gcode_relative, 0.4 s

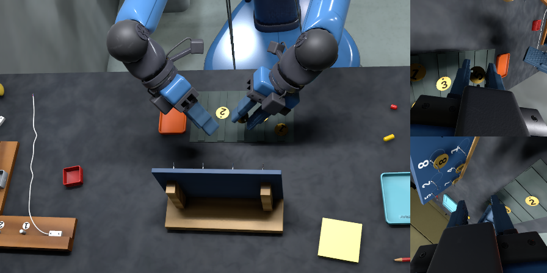R 670 -154 985, 37 50 -79, -63 -49 -60, 42. L 633 -82 923, 20 -66 -73, -18 -75 63, 29. Camera 1127 -4 1883, -43 -15 -89, -1 99 -16

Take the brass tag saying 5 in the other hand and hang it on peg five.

T1 G91 G1 X-1.8 Y14.4 Z9.1 A21.1 B18.4 C-10.6 S41.9
T2 G91 G1 X6.8 Y11.8 Z16.1 A-18.5 B22.0 C11.3 S20.7
